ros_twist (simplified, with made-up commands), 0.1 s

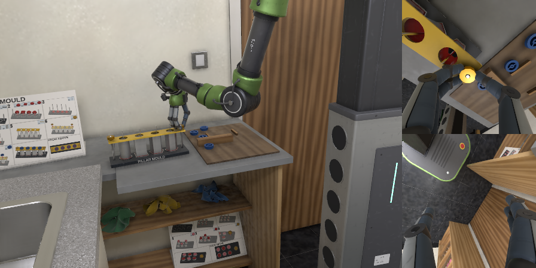R 179 -159 904, 26 16 -95, 72 62 30, 126, tips 0 -75 146, 12 74 147, -12 74 147. L 471 467 979, 0 0 -100, 70 -71 0, 18, tips 0 18 144, 12 -18 146, -12 -17 145. Base. Camera -814 583 1384, 93 -14 -33, -17 -98 -6

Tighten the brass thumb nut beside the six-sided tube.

right_twist: {linear: {x: 0.000, y: 0.000, z: 0.000}, angular: {x: 0.00, y: 0.00, z: 0.00}}
right_gripper: {position: 0.126}
right_thumb: {thumb_x: 0.000, thumb_y: 0.000, thumb_z: 0.000}
right_index: {index_x: 0.000, index_y: 0.000, index_z: 0.000}
right_middle: {middle_x: 0.000, middle_y: 0.000, middle_z: 0.000}
left_twist: {linear: {x: 0.000, y: 0.000, z: 0.000}, angular: {x: 0.00, y: 0.00, z: 0.00}}
left_gripper: {position: 0.004}
left_thumb: {thumb_x: 0.000, thumb_y: 0.191, thumb_z: 0.087}
left_index: {index_x: 0.000, index_y: -0.149, index_z: 0.063}
left_middle: {middle_x: 0.000, middle_y: -0.143, middle_z: 0.060}
cmd_vel: {linear: {x: 0.000, y: 0.000}, angular: {z: 0.00}}
